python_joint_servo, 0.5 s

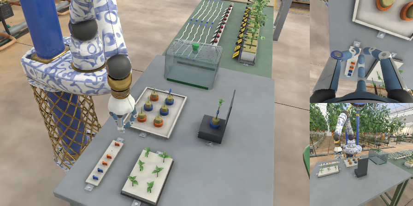R joints 32 27 -5 122 5 32 -32, 367 -222 75, 0 1 -100, 99 -14 -1, 12, tips 0 -14 147, 12 7 146, -12 7 147. Torso joints 589. Base. Camera 726 -745 719, -32 69 -65, 90 43 3
arm.servo_j([0.554, 0.463, -0.086, 2.137, 0.080, 0.552, -0.556])
arm.gripper.move(0.012)
arm.move_thumb(0.000, -0.014, 0.147)
arm.move_index(0.012, 0.007, 0.146)
arm.move_middle(-0.012, 0.007, 0.147)
torso.move(0.589)
base.move(0.000, 0.000, 0.000)

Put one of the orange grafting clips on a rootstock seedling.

arm.servo_j([0.697, 0.535, -0.035, 2.075, 0.026, 0.541, -0.838])
arm.move_index(0.012, 0.007, 0.147)
